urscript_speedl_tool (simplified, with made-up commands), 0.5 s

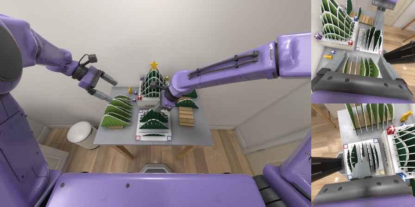R 5 451 287, -47 88 1, 1 -1 100, 2. L -210 369 340, 65 76 -1, -1 0 -100, 94. Base. Head 0 54. Camera 1502, 0 81 58, 100 0 0

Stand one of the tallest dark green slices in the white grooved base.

right: speedl(in_tool([0.007, 0.000, -0.013, 0.00, 0.00, 0.00]), a=5)
right: rq_move(221)
left: speedl(in_tool([0.000, 0.000, 0.000, 0.00, 0.00, 0.00]), a=5)
left: rq_move(0)
set_base([0.000, 0.000, 0.000])
set_head([0.00, 0.00])
